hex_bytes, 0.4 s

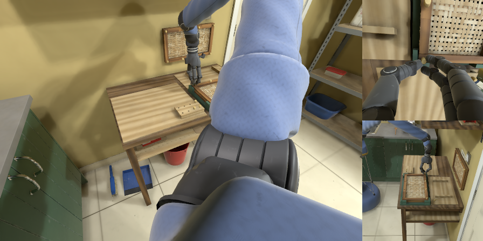R 77 498 922, 7 100 -5, 44 -8 -89, 0, tips 0 -12 176, 15 15 178, -15 6 176. Base. Head -63 42. Camera 583, 0 67 74, 100 0 0

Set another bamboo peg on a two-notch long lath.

7F67FB814800800800FFF800800800800800800800800800800800800800800
